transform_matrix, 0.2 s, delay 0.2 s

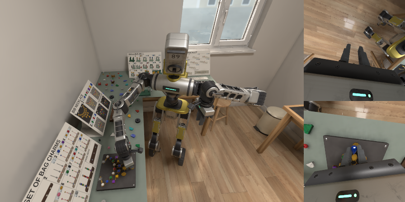R 568 -120 50, -9 9 -99, 73 69 0, 18. L 341 213 317, 0 -1 -100, -87 -49 1, 24. Base. Camera 915 141 877, -73 -26 -63, -32 95 -1
right matrix: -0.680 0.728 -0.087 0.568 0.723 0.685 0.090 -0.120 0.125 -0.001 -0.992 0.050; gripper: 0.018
left matrix: 0.489 -0.872 -0.003 0.341 -0.872 -0.489 -0.007 0.213 0.004 0.006 -1.000 0.317; gripper: 0.024
base: 0.000 0.000 0.000

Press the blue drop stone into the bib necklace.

right matrix: -0.680 0.728 -0.086 0.568 0.723 0.685 0.091 -0.120 0.125 0.000 -0.992 0.048; gripper: 0.008
